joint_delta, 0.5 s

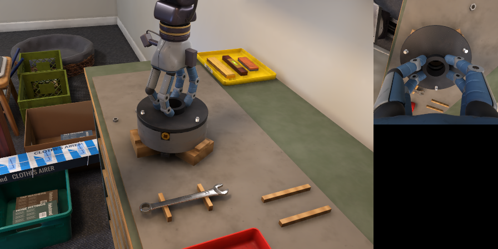R joints -22 24 97 0 60 -9, 821 211 118, -1 0 -100, 86 51 -1, 34, tips 19 -24 146, 18 25 146, -18 28 146, -18 -28 146. Torso joints 293. Base. Camera 617 -377 483, 31 77 -56, 94 -35 4

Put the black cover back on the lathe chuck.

R500501500500498500488t500499500i500501500m500500501r500499500
